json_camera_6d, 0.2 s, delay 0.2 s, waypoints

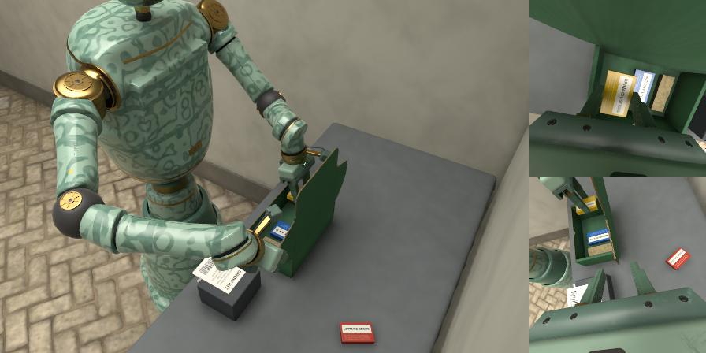R 16 165 920, 37 22 90, 83 36 -43, 45. L 106 47 1180, 21 79 58, -55 58 -60, 47. Base. Camera 1744, -3 -73 -68
{"right": {"position": [0.016, 0.165, 0.920], "rotation": [0.416, -0.908, 0.049, 0.831, 0.358, -0.426], "gripper": 0.045}, "left": {"position": [0.106, 0.047, 1.180], "rotation": [0.810, 0.194, -0.554, -0.550, 0.581, -0.600], "gripper": 0.047}, "base": [0.000, 0.000, 0.000]}

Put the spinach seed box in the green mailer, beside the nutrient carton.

{"right": {"position": [0.017, 0.166, 0.920], "rotation": [0.417, -0.908, 0.049, 0.831, 0.358, -0.426], "gripper": 0.045}, "left": {"position": [0.108, 0.097, 1.227], "rotation": [0.802, 0.202, -0.562, -0.561, 0.576, -0.594], "gripper": 0.046}, "base": [0.000, 0.000, 0.000]}
